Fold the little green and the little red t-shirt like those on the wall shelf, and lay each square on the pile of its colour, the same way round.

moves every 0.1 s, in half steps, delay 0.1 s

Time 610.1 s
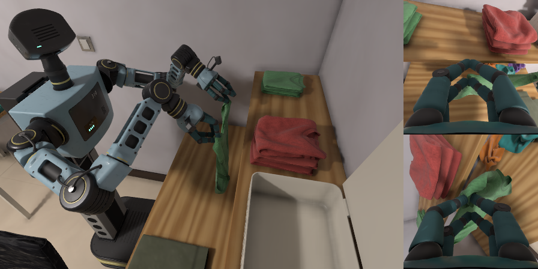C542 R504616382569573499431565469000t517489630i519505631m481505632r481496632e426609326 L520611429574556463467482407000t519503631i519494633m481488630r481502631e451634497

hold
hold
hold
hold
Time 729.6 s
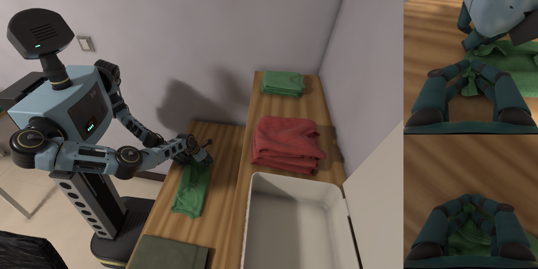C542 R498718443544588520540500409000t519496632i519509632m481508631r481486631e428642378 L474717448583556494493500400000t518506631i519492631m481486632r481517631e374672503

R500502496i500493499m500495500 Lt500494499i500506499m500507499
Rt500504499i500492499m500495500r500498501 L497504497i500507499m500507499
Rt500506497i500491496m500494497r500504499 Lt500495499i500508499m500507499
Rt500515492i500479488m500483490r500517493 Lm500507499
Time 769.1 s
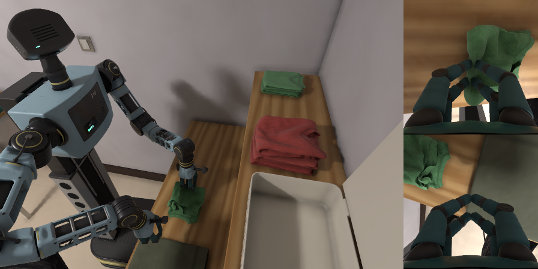C542 R449695341518597516504516401000t519495630i519508630m481507631r481494631e376616297 L477711401503599488472489405001t518513630i519496631m481492632r481508632e420666460

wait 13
Ri500497498
hold
hold
Ri500497499
hold
hold
hold
hold
hold
hold
hold
hold
hold
hold
hold
hold
Ri500496498
hold
hold
Ri500496499
hold
hold
hold
hold
hold
hold
hold
L499496502
R497492501e500488500 L499490502e506490502
R497480501e500478500 L499480502e506478502
R499464502e500464500 L499466502e504464502
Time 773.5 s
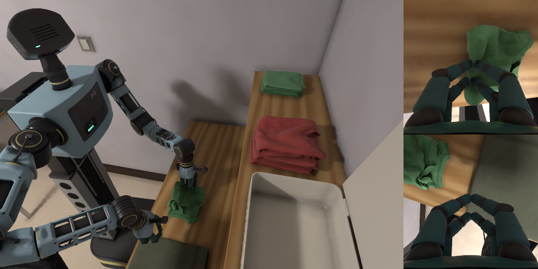C542 R449694340518597516504516401000t519495630i519508631m481507631r481494631e376615297 L477710401503599488472489405001t518513630i519496631m481492632r481508632e421665460

R498452504e500454500 L497452501e503454499
R498440504e500448500 L497440501e503448499
R498434504e498444499 L497434503e503446499
R499438502e498446499 L498438504e503446499
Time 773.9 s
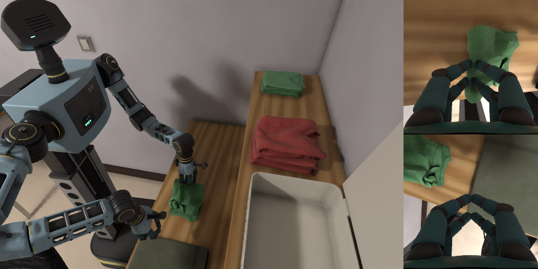C542 R449685341518597516504516401000t519495630i519508631m481507631r481494631e375607297 L477701401503599488472489405001t518513630i519496631m481492632r481508632e421657461

R499442502e500446500 L499442502e501446498
R497448501e500448500 L499448502e501446498
R497448501e500448500 L499448502e501446498
R497446503e500448500 L499446502e501446498
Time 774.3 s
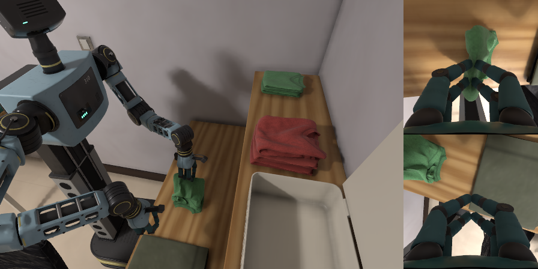C542 R449675340518597516504516401000t519495630i519508631m481507631r481494631e375598297 L477692401503599488472489405001t518513630i519496631m481492632r481508632e421648460

R498446504e502448501 L499448502e501446498
R498446504i500497498e502448501 L497446503e503446499
R499446502e502448501 L497446503e502446501
R499446502e500448500 L498446504e502446501
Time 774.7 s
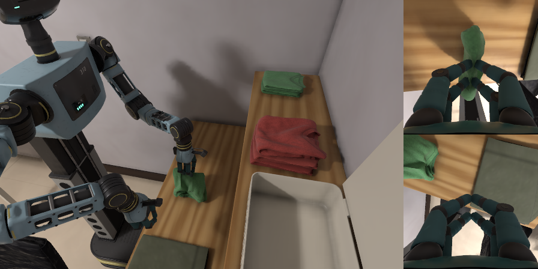C542 R449666341518597516504516401000t519495630i519508630m481507631r481494631e375589297 L477683401503599488472489405001t518513630i519496631m481492632r481508632e421639461

R499448502i500497499e500448500 L499448502e501446498
R498448504e500448500 L499446502e501446498
R498448504e500448500 L497446501e501446498
R497446503e500448500 L497448503e501446498
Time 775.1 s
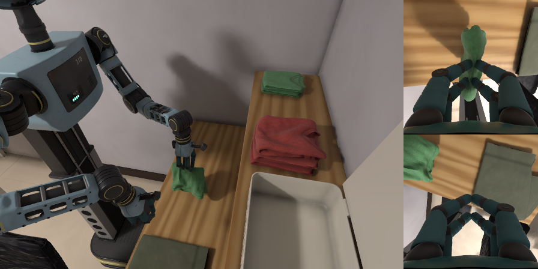C542 R449658341518597516504516401000t519495630i519508630m481507631r481494631e375580297 L477674401503599488472489405001t518513630i519496631m481492632r481508632e421630460

R497448503e500448500 L498448504e501446498
R497452503e502448501 L498452504e500446500
R499462502e504454500 L499462502e500450500
R499476502e504470500 L499476502e502466501
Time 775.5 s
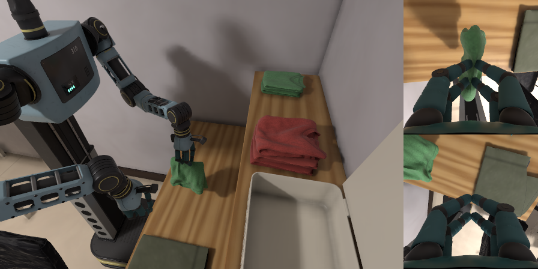C542 R449650341518597516504516401000t519495630i519508630m481507631r481494631e375571297 L477666401503599488472489405001t518513630i519496631m481492632r481508632e421621460

hold
hold
hold
hold
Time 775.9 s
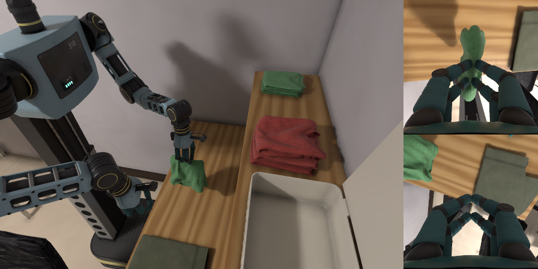C542 R449649340518597516504516401000t519495630i519508630m481507631r481494631e376570297 L477665401503599488472489405001t518513630i519496631m481492632r481508632e421619461

Ri500496498 L497498503
L497498503
hold
Ri500496499
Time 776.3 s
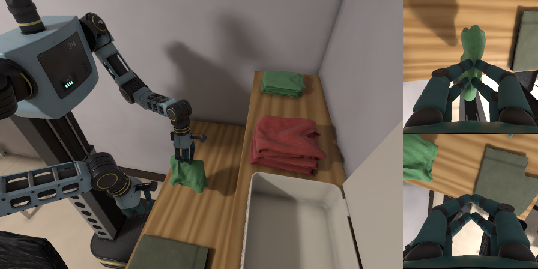C542 R449649340518597516504516401000t519495630i519508630m481507631r481494631e376570297 L477665401503599488472489405001t518513630i519496631m481492632r481508632e421620461

hold
hold
hold
hold
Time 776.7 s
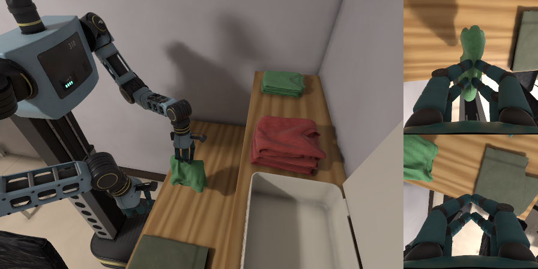C542 R449649340518597516504516401000t519495630i519508631m481507631r481494631e376570297 L477665401503599488472489405001t518513630i519496631m481492632r481508632e421620461

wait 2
R498498504
R500498504 L498498504501498498500 B500500499
R501498507500498500500 L499498508 B500500497
R505498509501496498500 L499498513500498500500 B500501495
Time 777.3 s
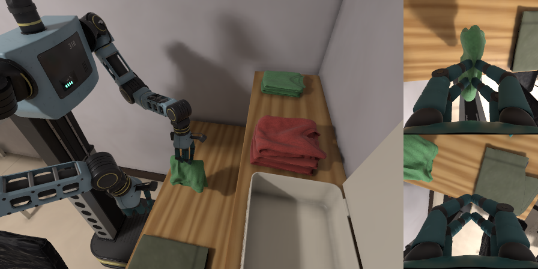C542 R449649340518597516504516401000t519495630i519508631m481507631r481494631e375570297 L477665400504599488472490404001t518513630i519496631m481492632r481508632e421620461

R508498512 L502498516500496500500 B500501492
R513498516500496500500 L502498520 B500501490
R516498518500494500500 L503498523500494500500 B500501488
R519498521500492500500 L503500528500492500500 B500501486
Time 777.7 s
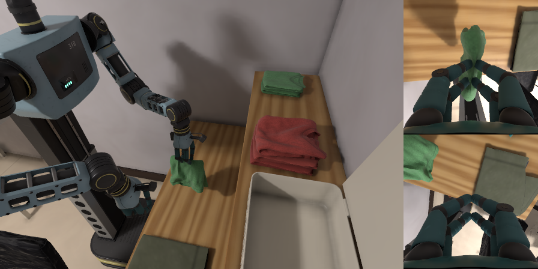C542 R449649340519597517504516401000t519495630i519508631m481507631r481494631e374571297 L477665400504599488471490405001t518513630i519496631m481492632r481508632e421620461

R523498523500492500500 L504500530500492500500 B500501484
R524498526500492500500 L505498535500492500500 B500501482
R526498526500490500500 L507498538500490500500 B500501480
R528498530500490500500i500497498 L507498540500490500500 B499502479
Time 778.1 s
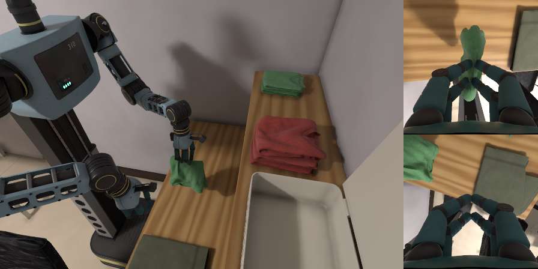C542 R448649340518597517504516401000t519495630i519508631m481507631r481494631e373572298 L477665400504599488471490405001t518513630i519496631m481492632r481508632e422622461

R530498532500488500500 L508500543500488500500 B499502479
R531498535499488497500 L507498544500488500500 B500502478
R532498536499488497500i500497499 L509498545500488500500 B500502477
R533498534500488500500 L509500545500488500500 B500502476
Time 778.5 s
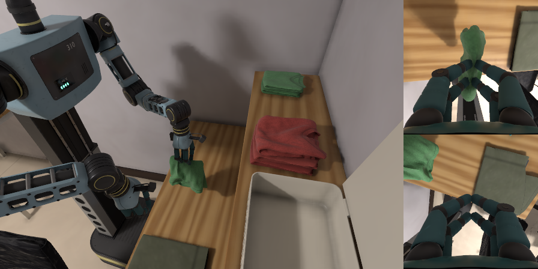C542 R448649340519597517504516401000t519495630i519508630m481507631r481494631e371574299 L477665400504599488471489405001t518513630i519496631m481492632r481508632e423624462

R533498534500488500500 L509500545500488500500 B500501476
R533498534500488500500 L508500547500488500500 B500501477
R533498534501488498500 L508500547502488501500 B500502477
R533498534499488497500 L509498545500488500500 B500502477
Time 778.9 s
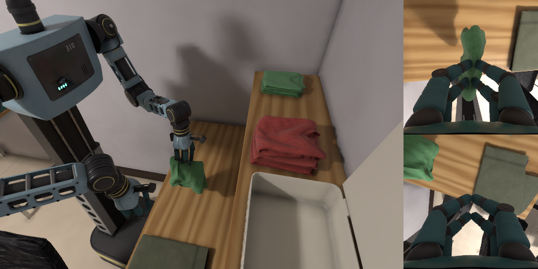C542 R448649340518597517504516401000t519495630i519508630m481507631r481494631e370576301 L477665399504599488471489405001t518513630i519496631m481492632r481508632e425625462

R533496534498490499500 L509498545500490500500 B500502478
R531498533498490499500 L508498543500490500500 B500502479
R528498530500490500500 L507498540500490500500e500504526 B500502480
R527498527500490500500 L506500537500490500500 B499501482
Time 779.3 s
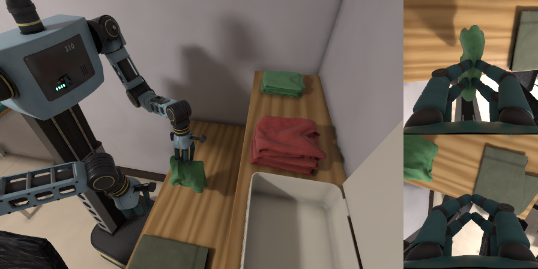C542 R448649340518597516504516401000t519495630i519508630m481507631r481494631e369578303 L477665400503599488471489405001t518513630i519496631m481492632r481508632e426627463

R524498526501492498500 L505498533501492498500 B499501484
R520498524501492498500r500503498 L504500530501492498500 B500501485
R517498521 L503500528502494501500 B500501487
R516498518500494500500i500496498 L505500524502494501500 B500501490
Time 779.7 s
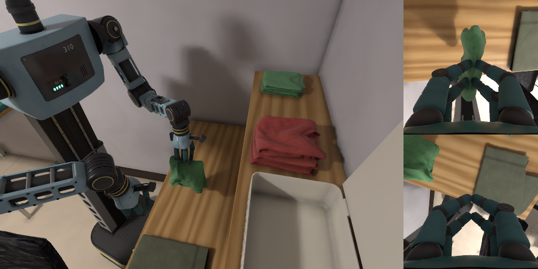C542 R448649340519597517504516401000t519495630i519508630m481507631r481494630e368579305 L477665400504599488471490405001t518513630i519496631m481492632r481508632e427627464

R513498515i500496499 L505498519 B500501492
R510498513500496500500 L502498516500496500500 B500500494
R505500509 B500500496
hold
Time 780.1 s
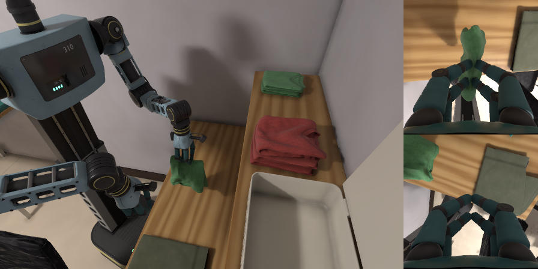C542 R449648340518597517504517401000t519495630i519508631m481507630r481494630e368579306 L477665400504599488472490405001t518513630i519496631m481492632r481508632e427628464

L498500504
hold
hold
hold
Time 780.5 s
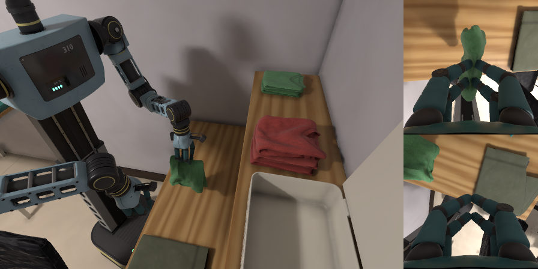C542 R449649341519597517504517401000t519495630i519508631m481507630r481494630e368579306 L477665400504599488472490405001t518513630i519496631m481492632r481508632e427628465

hold
hold
hold
hold
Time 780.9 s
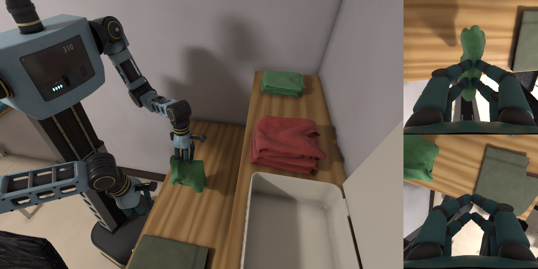C542 R449649341519597517504517401000t519495630i519508631m481507631r481494630e368579306 L477665400504599488472490405001t518513630i519496631m481492632r481508632e427628465

hold
hold
Rr500504499
hold
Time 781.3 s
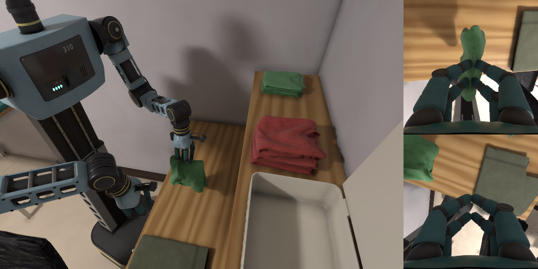C542 R449649341519597517504517401000t519495630i519508631m481507631r481494630e368579306 L477665400504599488472490405001t518513630i519496631m481492632r481508632e427628465

hold
Rm500496498
hold
hold
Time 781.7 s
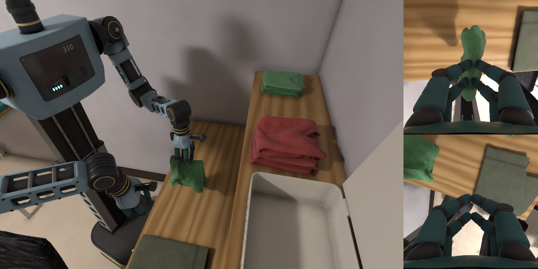C542 R449649341519597517504517401000t519495630i519508631m481507630r481494631e368579306 L477665400504599488472490405001t518513630i519496631m481492632r481508632e427628465

L500496504
L502492505499502497500
L508486508499504493500
L510478511500506491500
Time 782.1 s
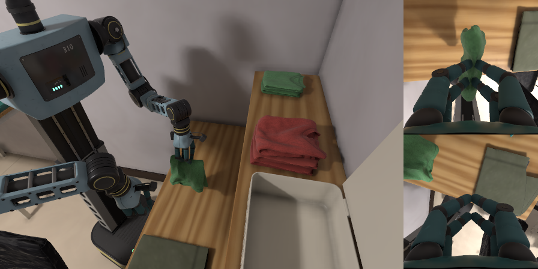C542 R449649341519597517504517401000t519495630i519508631m481507630r481494631e368579306 L478664401505599488471490405001t518513630i519496631m481492632r481508632e428628465

L513470515499510487500
L519464517498512484500
Rr500503498 L523458518499514482500
L525454522500514480500
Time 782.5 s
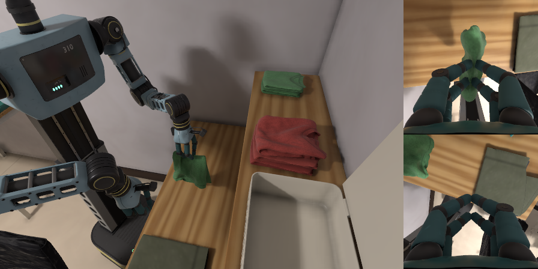C542 R449649341519597517504517401000t519495630i519508631m481507630r481494631e368579306 L481658403513598487464492407001t518513630i519496631m481492632r481508632e429627468

L528448525499516478500
Rm500497499 L532446527499518478500
L533442530498520475500
L535438530499520473500
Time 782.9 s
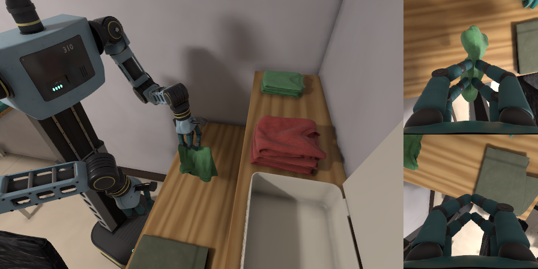C542 R449649341519597517504517401000t519495630i519508631m481507630r481494630e368579306 L487649407524596484454497411001t518513630i519496631m481492632r481508632e432627473

L537436531499520473500
L537434531500520474500e530484537
L537432531500522474500
L536432533501522472500
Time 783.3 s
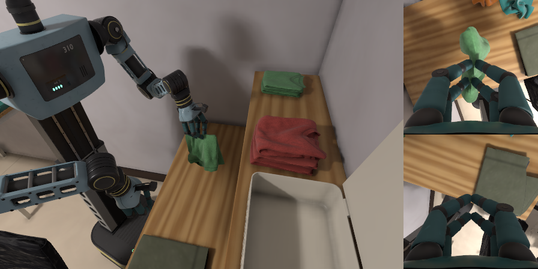C542 R449649341519597517504517401000t519495630i519508631m481507630r481494630e368579306 L492640411535592481445503416001t519513630i519496631m481492632r481508632e434625477

L538432534501522472500
L536434533502520475500
L536436533501520477500
L534436532503520477500
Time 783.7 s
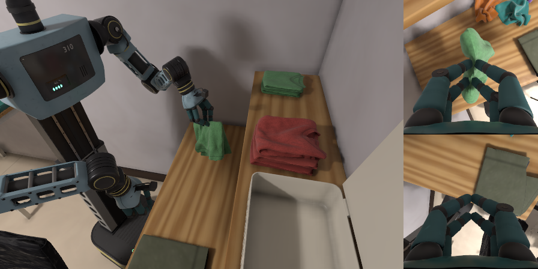C542 R449649341519597517504517401000t519495630i519508631m481507630r481494630e368579306 L500627417547585476436514425000t519513630i519496631m481492632r481508632e440621485

L532440531504518480500
L529442528504518480500
L527446527505516483500
Ri500497498 L525446528507516483500
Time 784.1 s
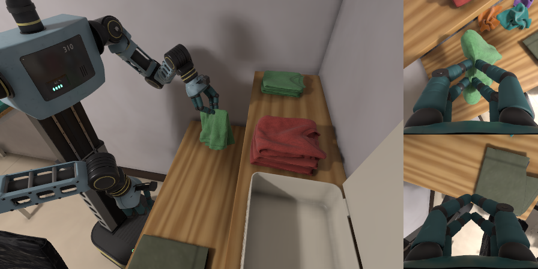C542 R449649341518597517504517401000t519495630i519508631m481507630r481494630e368579306 L506617422553580473430524432000t519513630i519496631m481492632r481508632e443618490

L523446527509516484500
L521444527510516482500
L521444527512516483500
L519442526512516483500e528470521
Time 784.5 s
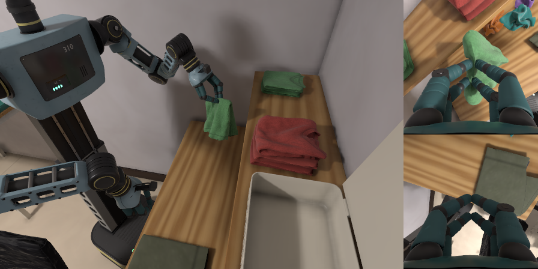C542 R449649341518597517504517401000t519495630i519508630m481507630r481494630e368579306 L510608426558576472427534441000t519513630i519496631m481492632r481508632e447614493

L519442526512516481500
L517440525512516481500
L517442527515516480500
Rr500504499 L517442527515516480500
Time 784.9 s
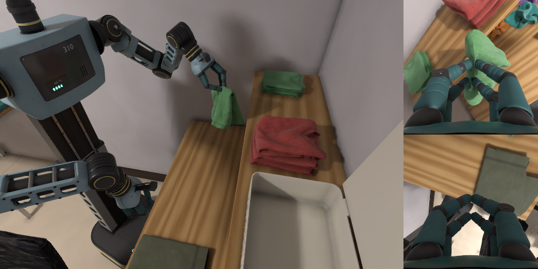C542 R449649341518597517504517401000t519495630i519508630m481507630r481494630e368579306 L513598431563572472426546451000t519513630i519496631m481492632r481508632e451609496

L519442528515516480500
L519442528515516480500
L519444528518514479500
L519446528518514479500
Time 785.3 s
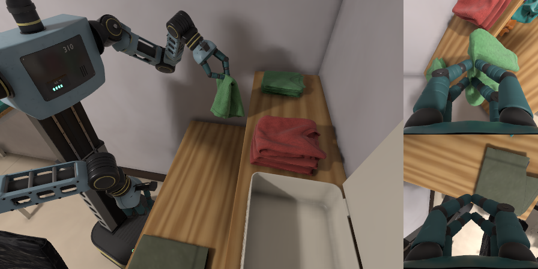C542 R449649341518597517504517401000t519495630i519508630m481507630r481494630e368579306 L517589435569567473428558462000t519513630i519496631m481492632r481507632e454604500

L519448528516512479500
L520450528516512479500
L523454527516512479500
L525456528514510478500
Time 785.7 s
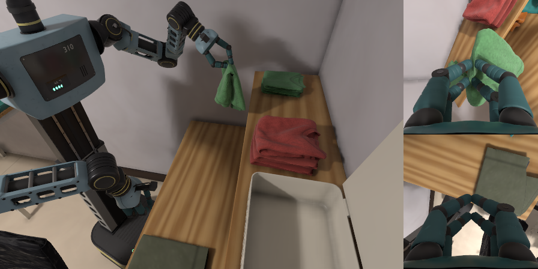C542 R449649341518597517504517401000t519495630i519508630m481507630r481494630e368579306 L521580440574561474433570473000t519513630i519496631m481492632r481507632e456600504

L526460531514510478500
L525464528513508480500
L517474521
hold
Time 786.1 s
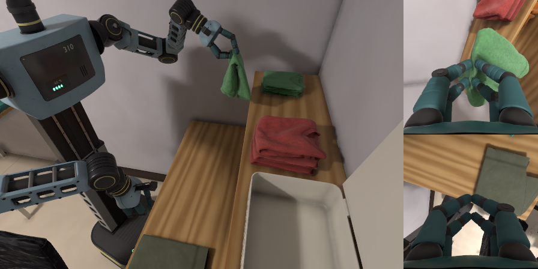C542 R449649341518597517504517401000t519495630i519508630m481507630r481494630e368579306 L526575444580555474440578482000t519512630i519496631m481492632r481507632e455597507

L500494504
L497498501501500498500
hold
hold
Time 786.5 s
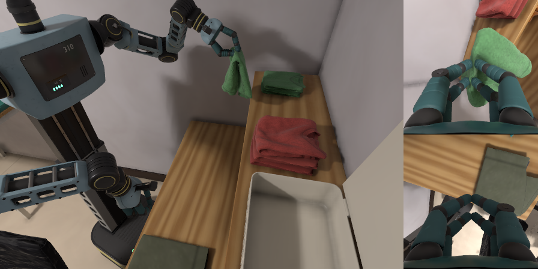C542 R449649341518597517504517401000t519495630i519508630m481507630r481494630e368579306 L526574445580554474441579483000t519512630i519496631m481492632r481507632e455597508

hold
L508490512503502493500
L521484522506504485500
L535478530509504480500
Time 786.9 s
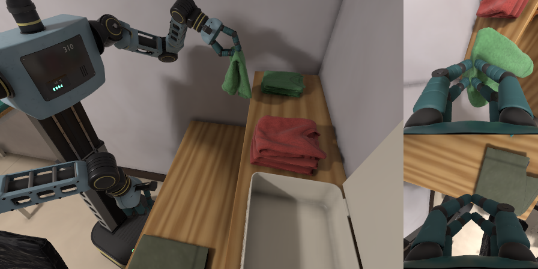C542 R449649341518597517504517401000t519495630i519508630m481507630r481494630e368579306 L528573446582552474444581485000t519512630i519496631m481492632r481507632e455596509

L544478534510504478500
L554480536510504476500
L562480538511504474500
L573482538513504475500
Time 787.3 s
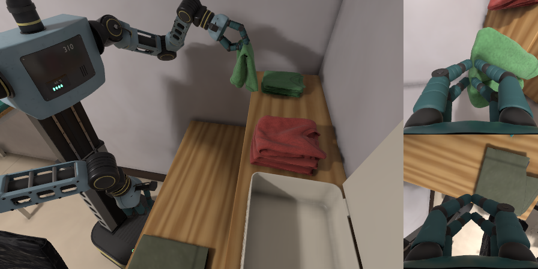C542 R449649341519597517504517401000t519495630i519508630m481507630r481494630e368579306 L537569452587543475454588491000t519512630i519496631m481492632r481507632e453596511

L579482539513502475500
Ri500496499 L584484538511502474500
L586486537511502474500
L585488535510502476500
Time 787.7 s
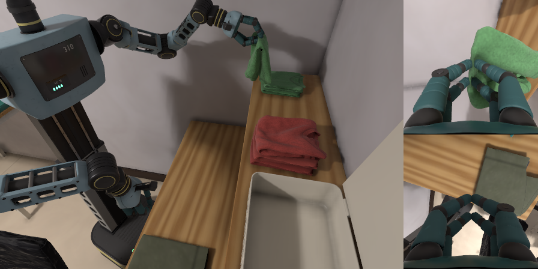C542 R449649341519597517504516401000t519495630i519508630m481507630r481494630e368579306 L552567458592532476466594498000t519512630i519496631m481492632r481507632e454594512

L583488534508502477500
L579492530506502481500
L574494526505502483500
L570498519504502486500
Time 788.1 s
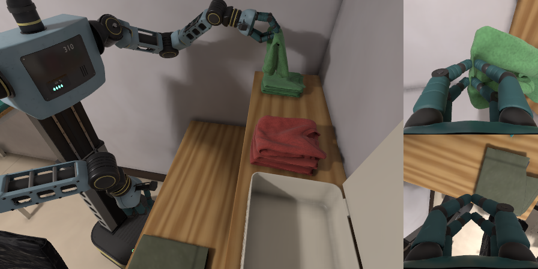C542 R449649341519597517504516401000t519495630i519508630m481507630r481494630e368579306 L566565464594523476477597502000t519512630i519496631m481492632r481507632e457592510

L567500516503502488500
L566502513
L567504512501500492500
L568506510500500491500
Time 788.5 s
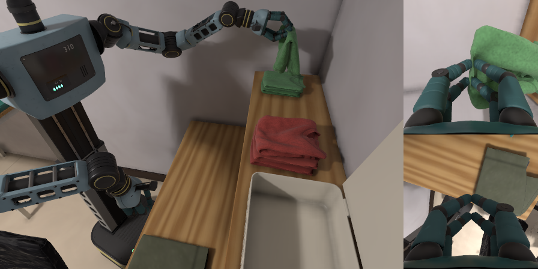C542 R449649341518597517504516401000t519495630i519508630m481507630r481494630e368579306 L578566466595518475482598504000t519512630i519496631m481492632r481507632e461590505

L566508509
L562508507499500493500
L559508506499500493500
L550508504
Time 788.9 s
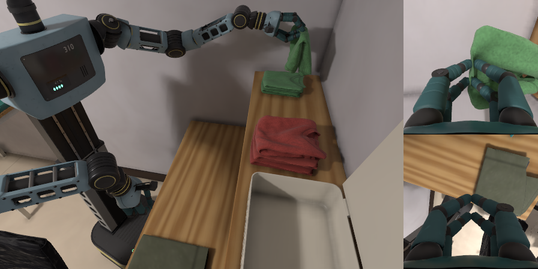C542 R449649341518597517504516401000t519495630i519508630m481507630r481494630e368579306 L590567468596515475486599503000t519512630i519496631m481492632r481507632e466586497

L542506503500498496500
L530504502
L519502502
L507500499
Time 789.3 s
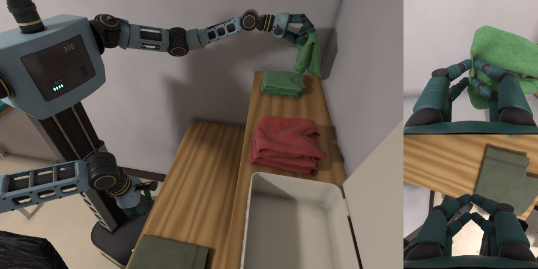C542 R449649341518597517504516401000t519495630i519508630m481507630r481494630e368579306 L597569469596513476488599503000t519512630i519496631m481492632r481507632e470582492

L500498500501500498500
L496496498
hold
hold
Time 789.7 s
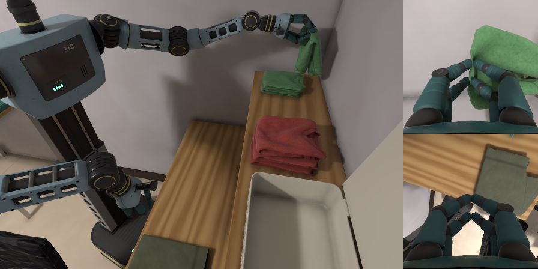C542 R449649341518597517504516401000t519495630i519508630m481507630r481494630e368579306 L597569469596512476488599503000t519512630i519496631m481492632r481507632e470581491

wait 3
L493496497
L491496496
hold
Ri500497498r500503498
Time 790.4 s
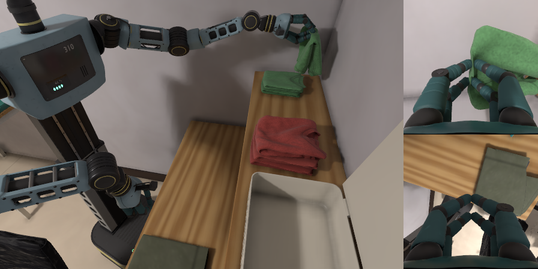C542 R449649341518597517504516401000t519495630i519508630m481507630r481494630e368579306 L597569469596512476488599503000t519512630i519496631m481492632r481507632e470582492

hold
hold
Ri500497499r500503499
hold
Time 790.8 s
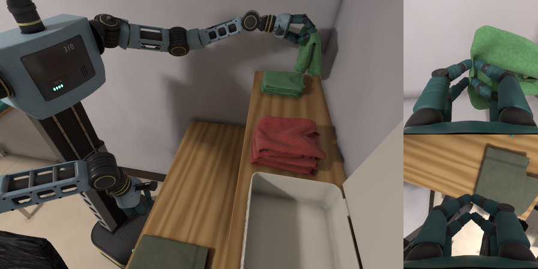C542 R449649341518597517504516401000t519495630i519508630m481507630r481494630e368579306 L597569468596512476488599503000t519512630i519496631m481492632r481507632e470582492

hold
L496498498
L498506499
L501514498
L505528498
L510538498
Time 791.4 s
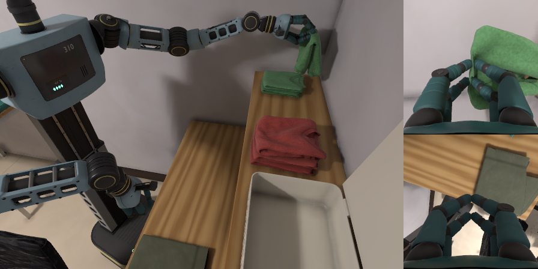C542 R449649341518597517504516401000t519495630i519508630m481507630r481494630e368579306 L598570468596512476488599503000t519512630i519496631m481492632r481507632e470582491

L511542496
Ri500496499 L506540496
L498534499
L488526502
